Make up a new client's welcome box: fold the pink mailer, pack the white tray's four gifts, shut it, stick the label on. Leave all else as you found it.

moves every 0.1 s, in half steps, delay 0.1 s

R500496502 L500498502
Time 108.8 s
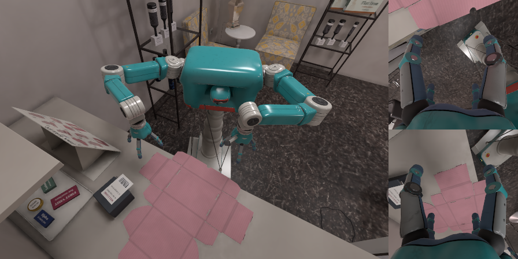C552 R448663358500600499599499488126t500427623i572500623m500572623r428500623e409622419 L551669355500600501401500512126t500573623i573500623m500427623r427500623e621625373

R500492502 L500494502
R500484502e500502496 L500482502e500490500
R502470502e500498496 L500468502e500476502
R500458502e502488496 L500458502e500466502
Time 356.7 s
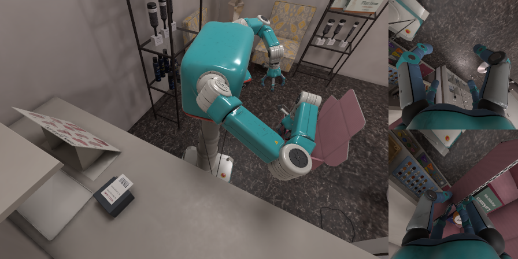C552 R609668375497600501596503471004t500489621i504500623m500507623r496500623e573620312 L627678482524597493528500596096t500554623i555500623m500445623r445500623e606620557

B543502495
B537502493
B530502493
B523502493
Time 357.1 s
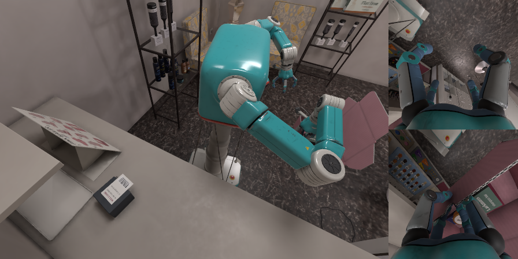C552 R630668371497600501596503473004t500489621i504500623m500507623r496500623e594620307 L646679478524597494525500597096t500554623i555500623m500445623r445500623e621620553

B517502492
B509502492
B503502491
B500501491
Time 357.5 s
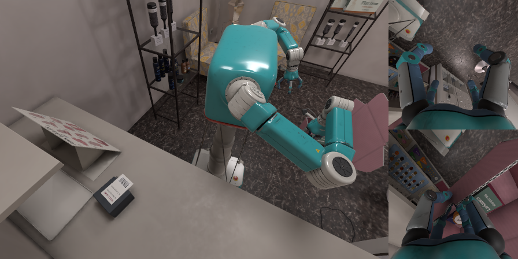C552 R635668369497600501596503473004t500489621i504500623m500507623r496500623e601620305 L652679476524597494526500597096t500554623i555500623m500445623r445500623e629620551

B500501489
B500501483
B499500476
R499496497 B499499470
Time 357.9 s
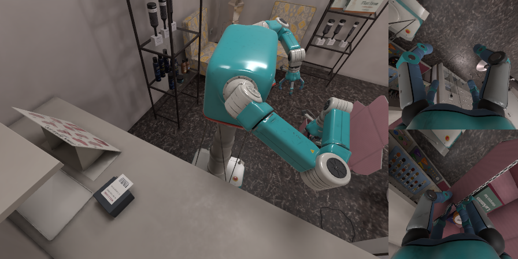C552 R633668366497600501595503468004t500488621i504500623m500507623r496500623e597620304 L654678472524597493530500595096t500554623i555500623m500445623r445500623e633620549

B499498466
L498498499 B499497460
L501498498 B499496455
R498496500 B499495449
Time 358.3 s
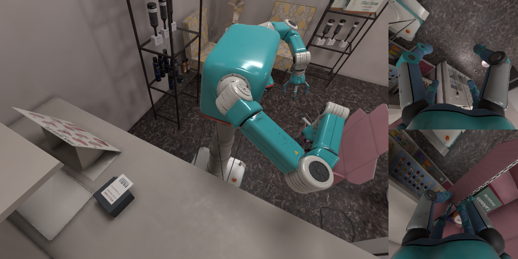C552 R626668359497600501591503458004t500489621i504500623m500507623r496500623e584620301 L658678463523597490540500591096t500554623i555500623m500445623r445500623e645620541

B499494443
L500498500 B499492439
L500498498 B499490435
R500498498 B498489431
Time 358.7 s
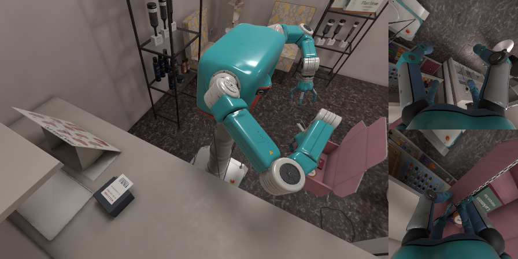C552 R614668350498600502583503444004t500489621i504500623m500507623r496500623e564620300 L663678447521597486555500584096t500554623i555500623m500445623r445500623e663620527

B498487427
B499485422
B499482419
B499480419
